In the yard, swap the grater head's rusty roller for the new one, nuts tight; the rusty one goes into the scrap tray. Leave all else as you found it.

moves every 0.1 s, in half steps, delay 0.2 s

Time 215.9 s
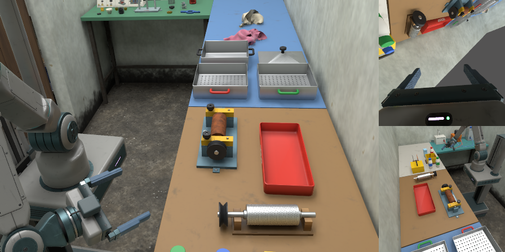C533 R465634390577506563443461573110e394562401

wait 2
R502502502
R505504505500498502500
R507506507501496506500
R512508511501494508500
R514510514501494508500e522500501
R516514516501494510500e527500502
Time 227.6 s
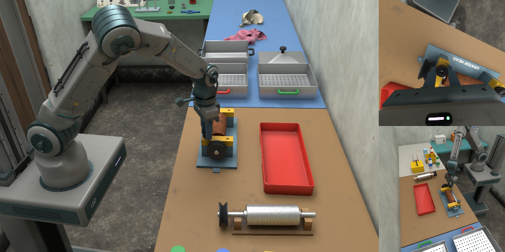C533 R505677499500600500462500593036e455565450

R500500500500508500500
R500498500500546500500e489490522
R500498500502588500500
R500498502502608500500
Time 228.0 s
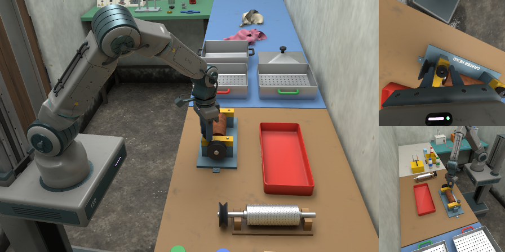C533 R505677499500600500464500593038e455565450

R500500500500612500500
R502500500500610500500
R500500500500610500500
R500500498500612500500
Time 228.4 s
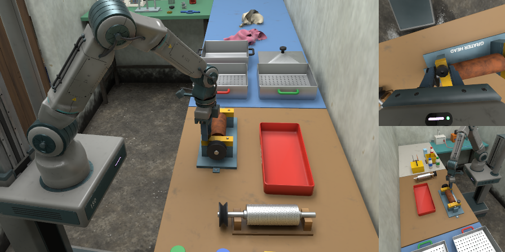C533 R505677499500600500537500593038e452562458

R500498500500612500500
R498500500502610500500
R500500500502610500500
R500500498500610500500
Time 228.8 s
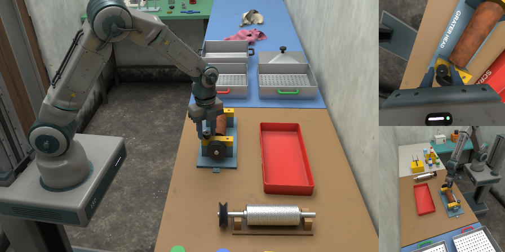C533 R505677499500600500594500535038e449560464

R500498500500610500500
R500500500500610500500
R500500500502610500500
R500500500502612500500
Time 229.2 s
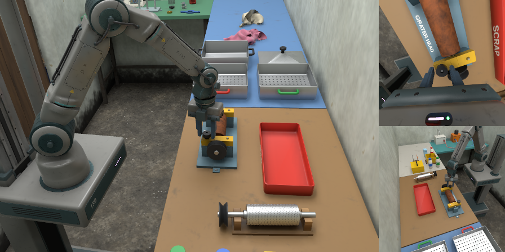C533 R505677499500600500589500454038e446559471

R500500500500612500500
R500500500500610500500
R500500500502610500500
R498500500502610500500e489502534
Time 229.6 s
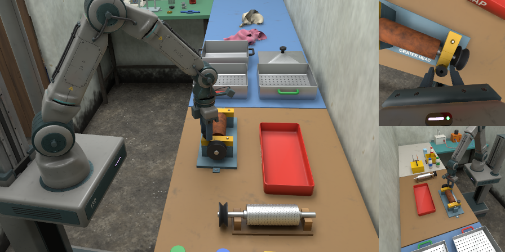C533 R505677499500600500525500403038e444559477

R498500500502610500500
R500500500502610500500
R502498498502612500500
R500498500500612500500
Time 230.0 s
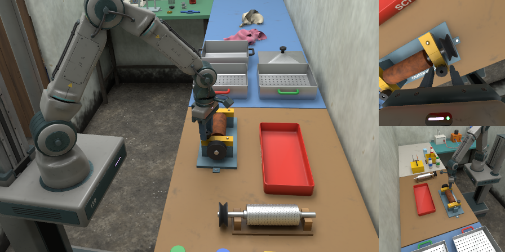C533 R505677499500600500445500416038e441559484

R500500502500610500500
R500500500502610500500
R500500498502610500500
R498500498500610500500
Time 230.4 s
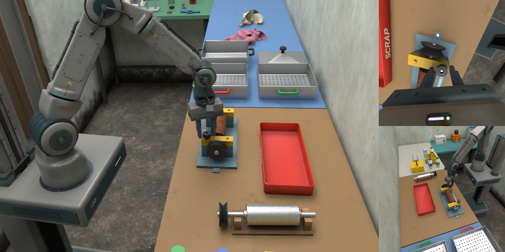C533 R505677499500600500401500485038e439561490

R500500500500610500500
R500500500502612500500
R500500500502604500500
R500500500500564500500
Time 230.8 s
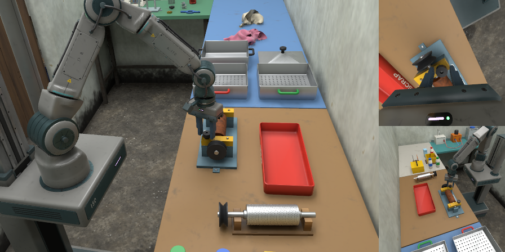C533 R505677499500600500422500563038e437563497

hold
hold
R500500498500500500500
hold
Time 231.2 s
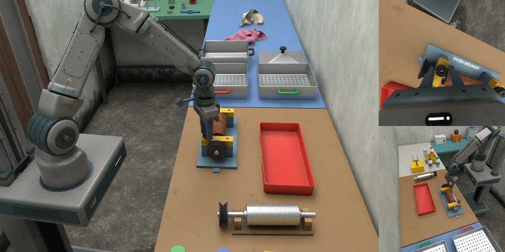C533 R505677499500600500462500593038e435565502

R500500500500500500461
hold
hold
hold
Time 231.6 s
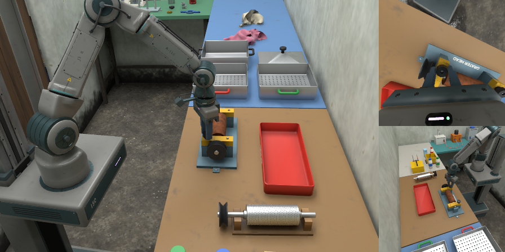C533 R505677499500600500463500593028e435565502

R500500500500492500500
R498500500500454500500
R498500500498412500500
R498500500498392500500
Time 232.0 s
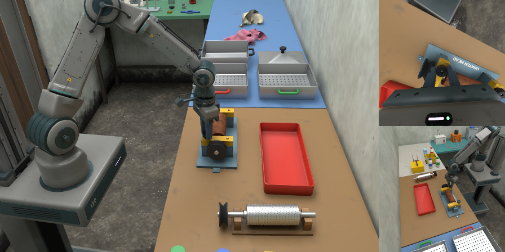C533 R505677499500600500456500590027e435565502

R498500500498388500500
R498500500498388500500
R498500500498390500500e509492475
R498500500498390500500
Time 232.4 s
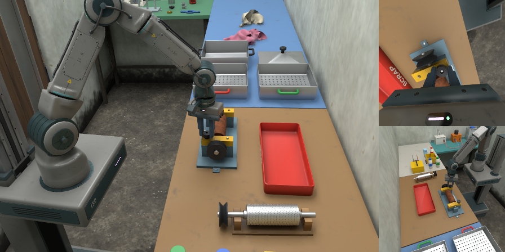C533 R505677499500600500405500531027e438562494

R498500500498388498500
R498500498498388498500
R498500498498390498500
R498500498498390498500
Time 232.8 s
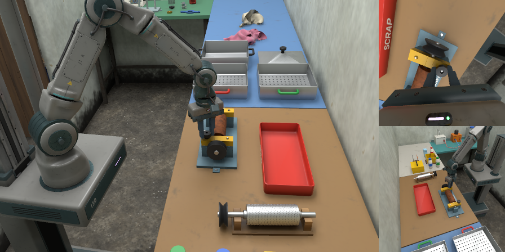C533 R505677499500600500413500450028e440560488

R498500498498388498500
R498500498498388500500
R498500498498390500500
R498502498498390498500
